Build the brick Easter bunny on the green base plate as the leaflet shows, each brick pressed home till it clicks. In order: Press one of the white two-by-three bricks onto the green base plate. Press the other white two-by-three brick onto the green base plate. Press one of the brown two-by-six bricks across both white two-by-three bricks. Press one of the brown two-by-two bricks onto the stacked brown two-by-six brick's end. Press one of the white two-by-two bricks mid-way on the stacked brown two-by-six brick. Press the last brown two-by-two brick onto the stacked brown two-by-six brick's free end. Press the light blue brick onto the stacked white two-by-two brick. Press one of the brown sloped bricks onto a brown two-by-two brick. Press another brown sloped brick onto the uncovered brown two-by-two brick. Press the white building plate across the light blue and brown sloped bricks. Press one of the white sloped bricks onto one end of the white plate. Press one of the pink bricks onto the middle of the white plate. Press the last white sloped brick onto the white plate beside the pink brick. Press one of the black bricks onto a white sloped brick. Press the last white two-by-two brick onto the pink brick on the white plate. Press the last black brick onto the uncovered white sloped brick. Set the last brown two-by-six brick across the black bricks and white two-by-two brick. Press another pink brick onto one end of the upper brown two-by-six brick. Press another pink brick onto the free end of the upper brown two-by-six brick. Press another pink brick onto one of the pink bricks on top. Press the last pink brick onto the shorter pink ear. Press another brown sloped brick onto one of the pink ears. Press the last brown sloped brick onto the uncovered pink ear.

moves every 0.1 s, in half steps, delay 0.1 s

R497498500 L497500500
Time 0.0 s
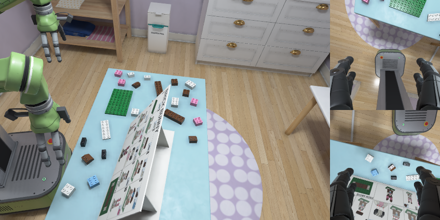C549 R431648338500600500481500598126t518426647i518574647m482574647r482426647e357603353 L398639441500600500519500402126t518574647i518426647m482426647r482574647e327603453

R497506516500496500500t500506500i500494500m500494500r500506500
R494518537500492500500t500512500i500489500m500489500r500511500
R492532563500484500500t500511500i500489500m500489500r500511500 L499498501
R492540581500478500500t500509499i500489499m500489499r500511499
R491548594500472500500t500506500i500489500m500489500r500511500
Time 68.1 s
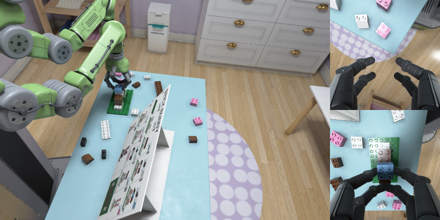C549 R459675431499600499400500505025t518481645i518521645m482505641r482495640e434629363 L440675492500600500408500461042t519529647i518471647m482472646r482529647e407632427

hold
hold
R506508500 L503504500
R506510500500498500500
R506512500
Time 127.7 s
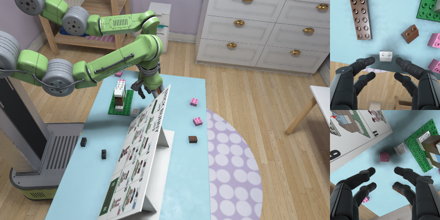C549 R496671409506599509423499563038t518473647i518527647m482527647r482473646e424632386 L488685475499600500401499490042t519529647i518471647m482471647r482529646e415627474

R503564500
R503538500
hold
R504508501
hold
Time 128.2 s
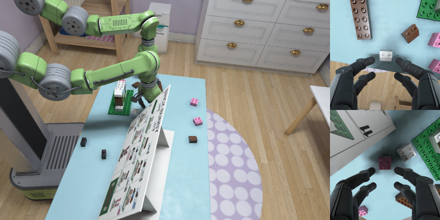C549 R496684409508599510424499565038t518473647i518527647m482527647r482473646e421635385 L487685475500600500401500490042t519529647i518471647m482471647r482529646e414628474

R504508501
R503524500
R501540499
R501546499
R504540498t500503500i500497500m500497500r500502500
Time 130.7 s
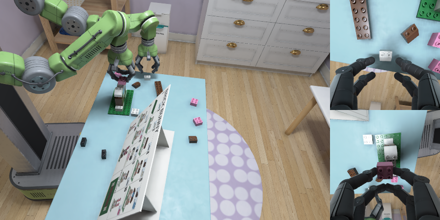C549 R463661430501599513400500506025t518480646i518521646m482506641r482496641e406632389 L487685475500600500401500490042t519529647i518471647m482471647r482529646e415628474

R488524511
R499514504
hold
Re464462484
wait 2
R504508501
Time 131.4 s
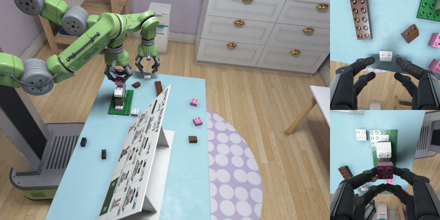C549 R460663432500599513400499503025t518480646i518521646m482506641r482496641e404634389 L487685475500600500401500490042t519529647i518471647m482471647r482529646e415628474

R504510501
Re462462482
Re462462482
Rt500529486r500524485
hold
R503516500
R504530498500498500500
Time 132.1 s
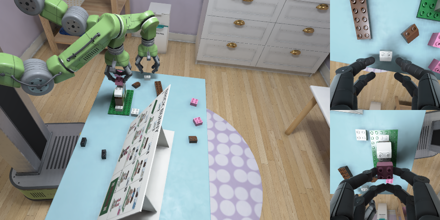C549 R461665432500599513400500503025t518480646i518521646m482506641r482496641e403635389 L487685475500600500401500490042t519529647i518471647m482471647r482529646e415628474

R504536496e474512487
R504528493e472504486
R502520494e474500487
R503514500e475498489 Le474508499
hold
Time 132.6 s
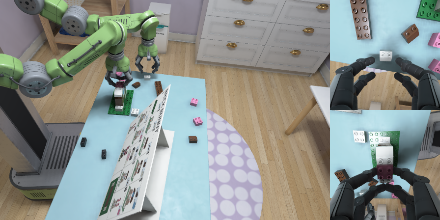C549 R461670430500599513400499502025t518480646i518521646m482506641r482496641e402636388 L487685475500600500401500490042t519529647i518471647m482471647r482529646e414627474

R500508500
R503508500 L506506500
R506508500
R507508501
R504508504
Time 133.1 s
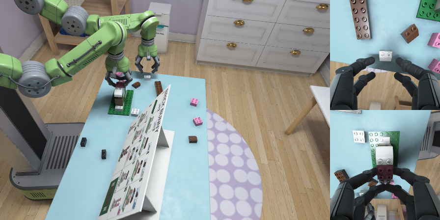C549 R461670430500599513400500502025t518480646i518521646m482506641r482496641e402636388 L487685475500600500401500490042t519529647i518471647m482471647r482529646e414627474

R502514504
R501524501
R503528500
R503524500
hold
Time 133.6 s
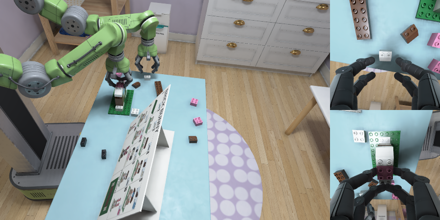C549 R461671431500599513400500502025t519480646i518521646m482506641r482496641e402636388 L487685475500600500401500490042t519529647i518471647m482471647r482529646e414627474

Rt500531485i500457476m500474483r500525483
hold
R503520500t500516494i500476491m500486493r500514493 L507516501
R501514501500500500500t500499500i500499500m500499500r500501500 L504534501
R501512501t500499500i500500501m500501500r500499500 L504544501
R501510501t500498500i500501500m500501500r500499500 L504544501
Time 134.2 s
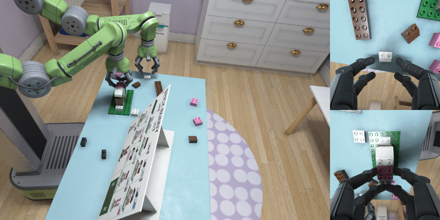C549 R461671431501599512400500502028t519479646i518522646m482507642r482495642e401636388 L487688475500600500401500490042t519529647i518471647m482471647r482529646e414628474

R504504501t500499500i500501500m500501500r500499500 L506534500t500494500i500506500m500506500r500495500
R503502500500500500500t500498500i500502500m500502500r500498500 L503522500t500489500i500511500m500511500r500489500
R503490500t500492500i500507500m500514502r500485502 Lt500495499i500507499m500507499r500494499
R501470501i500508500m500517503r500482503 Lt500485494i500523492m500523492r500477492
R504452490500506500500t500496501i500505500m500516504r500483504 Lt500473487i500538480m500536480r500464481
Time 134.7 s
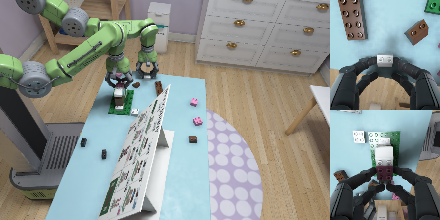C549 R461670431500599512400500502035t519475646i518525646m482511643r482491642e401636388 L487693475500600500401500490029t519522647i518477647m482479647r482521646e414629474

R504440466501518501500i500501500m500510503r500489503 Lt500466482i500546471m500542473r500458473
R502456438501532501500m500506501 L506496500m500528481r500472481
R500490412503542500500r500496501 L504478498t500466482i500547471m500528482r500472482
R501522397503550500500i500499500m500502500 L498458490500502500500
R501540394501556501500 L489442477
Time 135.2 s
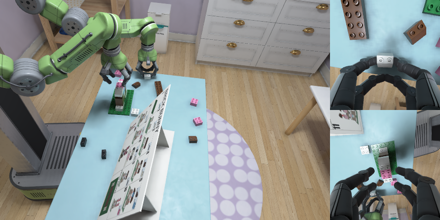C549 R460659416504599514404500527043t519471647i518530646m482528646r482472647e397633381 L487689475500600500401500490025t519520645i518479646m482496640r482505640e413629474

R501548397500562500500 L476440458499504501500
R500550398501564499500 L464448441499506501500
R500550398501564499500 L455456430500508503500
R501548397501564499500 L450462424501508501500
R501548397500562497500 L449464422500508503500
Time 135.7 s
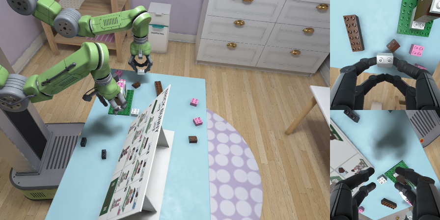C549 R460670388512599512433499574043t519471647i518529646m482529647r482471647e386643375 L477674462501600500400501495025t519520645i518479646m482496640r482505640e405628469

R500548398500560497500 L450466424500508503500
R500546401500554497500 L452468428499506501500
R501544405499548499500 L455470433499506501500
R501540421499536499500e470506503 L464480447e454478491
R502536443499524499500 L478498462e460482497
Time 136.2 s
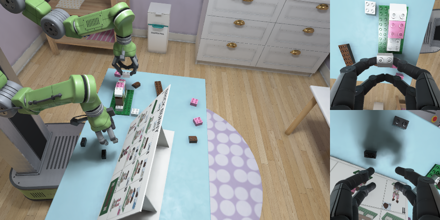C549 R459679364518598506473499596042t519471647i518529646m482529647r482471647e381646374 L465665445501600500400501500025t519520645i518479646m482496640r482505640e398627465

R504526466499514499500 L489508479
R502514486 L498510493
hold
hold
hold
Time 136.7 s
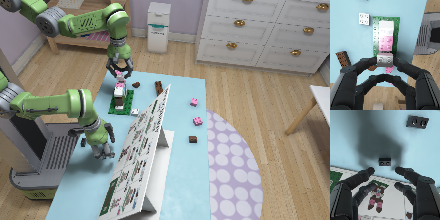C549 R459684356520598504484499599042t519471647i518529646m482529647r482471647e380647374 L461664439500600500400500501025t519520645i518479646m482496640r482505640e395625464

hold
hold
hold
R503502500
hold
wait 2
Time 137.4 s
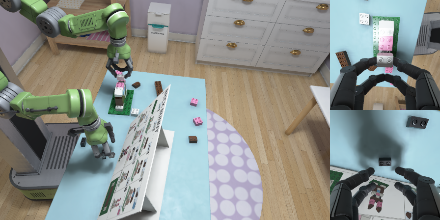C549 R459684355520598503484500599042t519471647i518529646m482529647r482471647e381647374 L461664439500600500400500501025t519520645i518479646m482496640r482505640e395625464

L503524500500502500500
L503540500499504499500
L503538497i500547470r500472481
L504524496
L503516497
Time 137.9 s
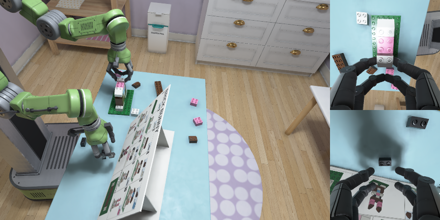C549 R459684355520598503484500599042t519471647i518529646m482529647r482471647e381647374 L461670439501600499400501503025t519520645i518479646m482496640r482505640e394628464

L503512500
hold
L501506499
L504506498
L506506500
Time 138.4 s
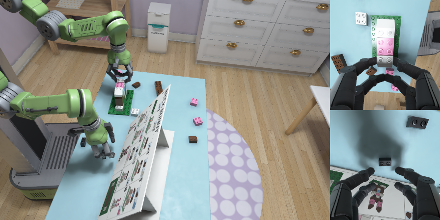C549 R459684355520598503484500599042t519471647i518529646m482529647r482471647e381647374 L461671438501600499400501503025t519520645i518479646m482496640r482505640e394629464

L506506502
L504508504
L503518503
R503504503 L503528500
L503526500
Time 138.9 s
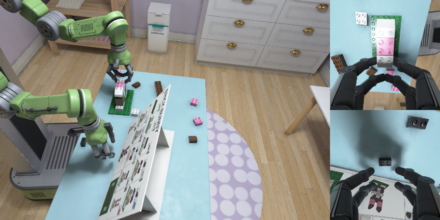C549 R459684355520598504484500599042t519471647i518529646m482529647r482471647e381647374 L461671439501600499400501503024t519519645i518479646m482496640r482505640e394629464

hold
hold
R500524500 L503516500t500474488i500538480m500522486r500478486
R497540500 L503510500500500500500t500491497i500514496m500508496r500492496
R497544500 L503508500t500501500i500500501m500500501r500500501
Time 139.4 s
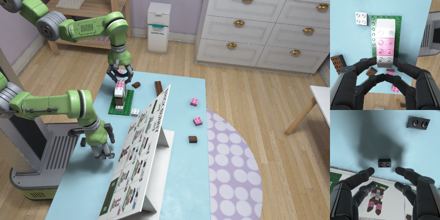C549 R459686356519598504484500599042t519471647i518529646m482529647r482471647e380647374 L461672438501600498400501503025t519520645i518479646m482495640r482505640e394630464

R501536499t500503500i500497500m500497500r500503500 L503508500t500501500i500499500m500499500r500501500
R503524500t500509500i500492500m500492500r500509500 L503506500t500501500i500499500m500499500r500501500
R501514501t500512500i500488500m500489500r500511500 L503502500t500501499i500499499m500499499r500501499
Rt500509497i500487496m500487496r500513496 L503482500t500506500i500495500m500492501r500508501
Rt500520491i500471487m500471487r500529487 L500462503500502500500t500504501i500497500m500490503r500510503
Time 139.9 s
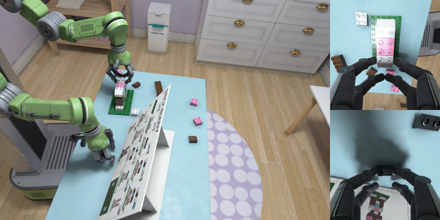C549 R458692355520598503484500599028t519479647i518523647m482519646r482481646e378648374 L461670438501600498400501503032t519524645i518475646m482492641r482509641e394629464

Rt500531483i500456474m500460476r500540475 L491446516499512501500t500504501i500496500m500486504r500514504
R503500500t500534481i500455472m500465477r500535476e478500507 L476444533500524503500t500501501i500499501m500488504r500512504e452448518
R503482500t500535481i500454471m500471481r500529481e478502507 L458472554501538501500m500490502r500509502e424458529
R503458503m500472482e486498504 L442508569501548501500m500493501r500506501
R504434517499490501500e496492502 L437534577503556503500m500496501r500504501
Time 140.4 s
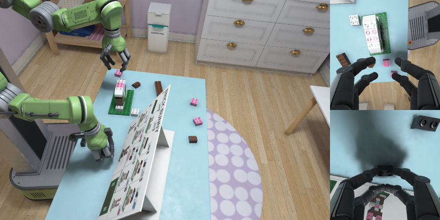C549 R458690355520598504484500599025t519480645i518521645m482505640r482495640e378648374 L454660447501600498403501523039t519527646i518472647m482476646r482524646e389621467

R505420531499478501500m500472481 L438544576504556501500
R506422553500468500500 L443550570503552500500
R507430573501460501500 L448552561501542501500
R507442589501452501500 L467550540501526501500
R509452596501448501500 L486548519501512501500
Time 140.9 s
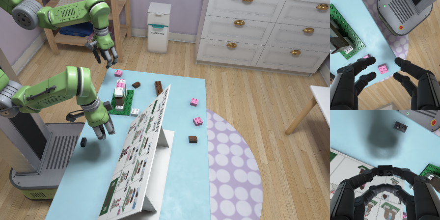C549 R459669368518598508460500592025t519481645i518521645m482505640r482495641e383646373 L438670464500600499422501563039t519527646i518473647m482473647r482527647e368623473

R509462601501446501500 L499532507501504501500
R509468604501444501500
R508476606501442501500t500533482i500454472m500472481r500528481
R506484607500442500500
R507494610501444499500
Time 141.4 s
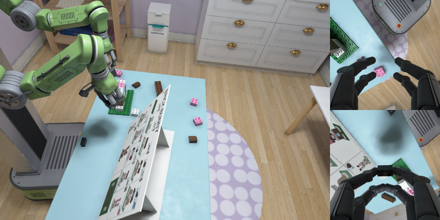C549 R460659395512598515421500561025t519480645i518521645m482505640r482495641e390637376 L437675466500600500424500565039t519527646i518473647m482473647r482527647e365625473

R508502611503444500500
R509510610501446501500
R508516609501450501500
R506520604503458500500
R506522596503466500500
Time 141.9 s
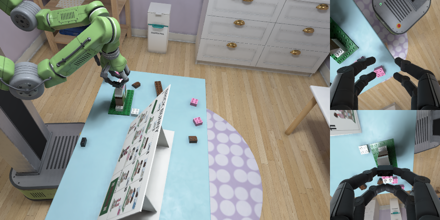C549 R461659424503598519402500518025t519480645i518521645m482505640r482495641e399634383 L437675466500600500424500565039t519527646i518473647m482473647r482527647e365625473

R506524572501476499500
R506526545501486499500
R504520520
R503512505
hold
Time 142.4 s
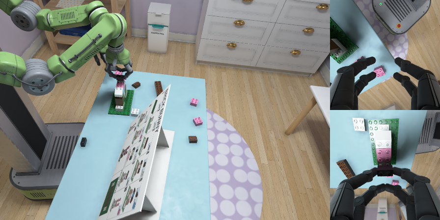C549 R461663437501598519400500503025t519480645i518521645m482505640r482495641e404635390 L437675466500600500424500565039t519527646i518473647m482473647r482527647e365625473

hold
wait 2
R506508502
hold
hold
R503506500
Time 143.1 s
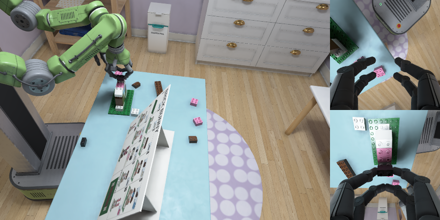C549 R461664437501598520400500503025t519480645i518521645m482505640r482495641e404635390 L437675466500600500424500565039t519527646i518473647m482473647r482527647e365625473

hold
R504508501
R504510498499498501500
R505510497499496501500
R504512498
R504512501e477498493
R503510503e475496492 Le470494503
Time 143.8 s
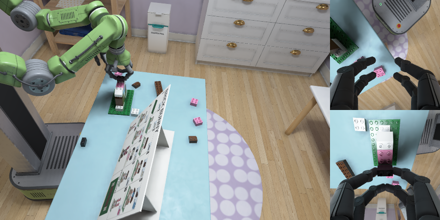C549 R461665436500598519400500501025t519480645i518521645m482505640r482495641e404635390 L437675466500600500424500565039t519527646i518473647m482473647r482527647e365625473

R502508504
R501508501
R501508499
R504508498
R507508501
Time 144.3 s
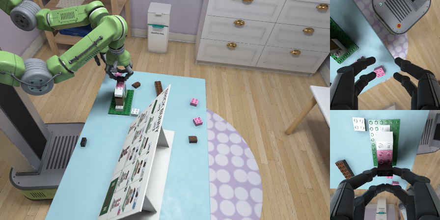C549 R461665436500598519400500501025t519480645i518521645m482505640r482495641e404634389 L437675466500600500424500565039t519527646i518473647m482473647r482527647e365625473

R506518502
R504526501
R501522501
hold
Ri500453471r500529480
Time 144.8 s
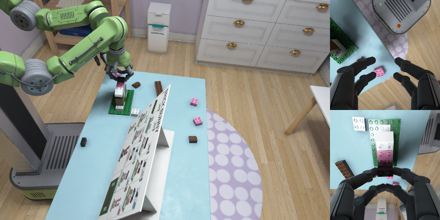C549 R461666437500598519400500501025t519481645i518521645m482505640r482495641e404635389 L437675466500600500424500565039t519527646i518473647m482473647r482527647e365625473

hold
Rt500526488i500462481m500478486r500523486
R503516500499500501500t500509497i500486496m500492496r500508496
R504512501t500499500i500500501m500500501r500500501
R503510503t500499500i500501500m500501500r500499500
R503508503t500498500i500501500m500501500r500499500
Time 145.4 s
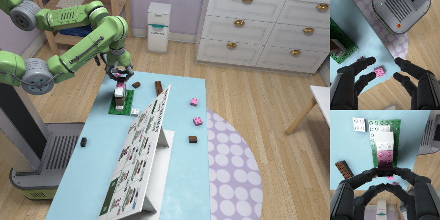C549 R461666437500598518400500501028t518479645i518523646m482506642r482494642e404634390 L437675466500600500424500565039t519527646i518473647m482473647r482527647e365625473

Rt500498500i500501499m500501499r500499499
R503498500t500494500i500505500m500508501r500492501 L504502496500504500500
R503480500t500492500i500507500m500516503r500484503 L513490482501522499500
R503460497500502500500t500494501i500506501m500517504r500482504 L525476466501542499500
R496446478497514500500t500498501i500502501m500514504r500486504 L533466460501558499500
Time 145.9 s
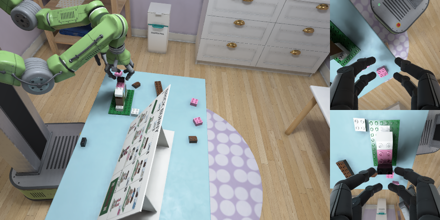C549 R461663437500598518400500502041t518472646i518529646m482517643r482483643e404634390 L438673464501600500431500573039t519527646i518473647m482473647r482527647e366624473

R487448451496528502500m500508503r500492502 L533466457501564499500
R476480425496542502500m500505501r500496501 L530468457503566497500
R469518408493554502500i500499500r500497500 L529470459501568496500e503488497
R469544403492562503500m500502500 L529472461500568497500e504496496
R470554404490566505500e440516468 L529474464500568497500e504494496
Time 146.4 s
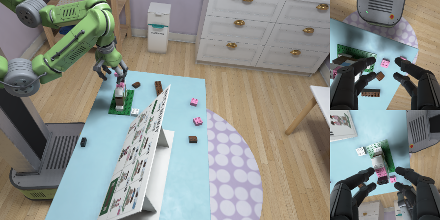C549 R455656419505599514406500535043t518471646i518529647m482528646r482472646e396630384 L445664453503600501484500599039t519527646i518473647m482473647r482527647e374620471

R472556408492568506500 L528476466500568497500
R471554410492568506500 L528478466498568496500
R469556411492568506500 L528482466498568496500
R471554410493568507500 L528482466499566499500
R470556407495566509500 L528484466499566499500
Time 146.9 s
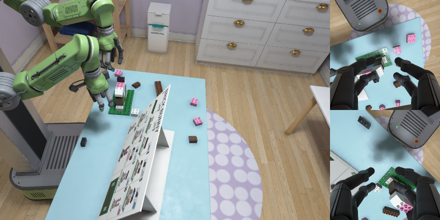C549 R447669395506600505443499582042t518471647i518529647m482529646r482471646e381639376 L452657444506600497544500590039t519527646i518473647m482473647r482527647e381617469

R470556407495564509500 L528486466497568497500
R471554410496558507500 L528488466497568497500
R472550414496548507500 L528490466497568497500
R479544433498534506500 L529492464497566497500
R486536456497522503500 L529494464496566499500
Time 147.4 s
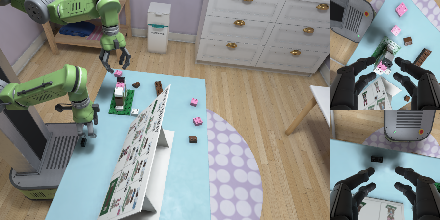C549 R439682372500600501491499600042t518471647i518529647m482529646r482471646e370644375 L458652435504600492588500548039t519527646i518473647m482473647r482527647e389611465

R496522478 L529496464496568499500
R501510493497504500500 L529498464496568499500
Re472494505 L529500464496568499500e520512483
R501504501 L530502463496566499500
L532506461496566499500
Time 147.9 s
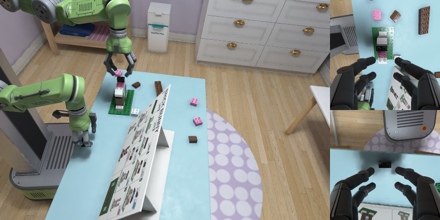C549 R437685367500600500499500600042t518471647i518529647m482529646r482471646e368645375 L464650425498599488599500488039t519527646i518473647m482473647r482527647e399608461

L532510461496568502500
L530518463496568502500
L529524464496568502500
L526534467497568500500
L527542470497568500500
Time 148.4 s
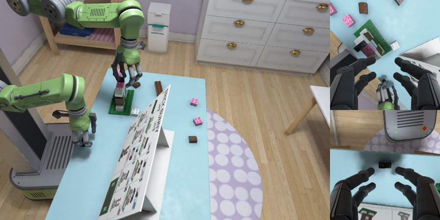C549 R437685367500600500498500600042t518471647i518529647m482529646r482471646e368645375 L471653415489599489574501433039t519527646i518473647m482473647r482527647e411604454

L524550476496566502500
L519556479497566503500
Re475494504 L516564485499566501500e502514480
Re473492503 L513570488499566501500e497526482
L511576494499562501500
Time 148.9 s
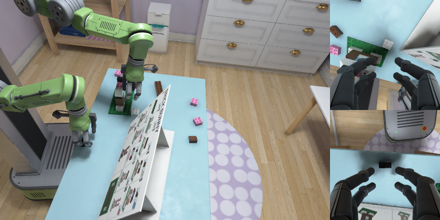C549 R437685367500600500498500600042t518471647i518529647m482529646r482471646e368645375 L474667410481598497522501402039t519527646i518473647m482473647r482527647e421602447

L508580497499552501500
L508574497497532500500
L508562497
L508538499
L508518499
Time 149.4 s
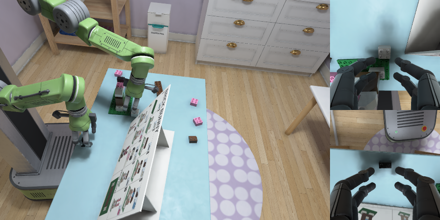C549 R437685367500600500498500600042t518471647i518529647m482529646r482471646e368645375 L475683409480598502490500400039t519527646i518473647m482473647r482527647e425606443

hold
hold
hold
hold
R503502503 L506506500
R503500503 L506504500
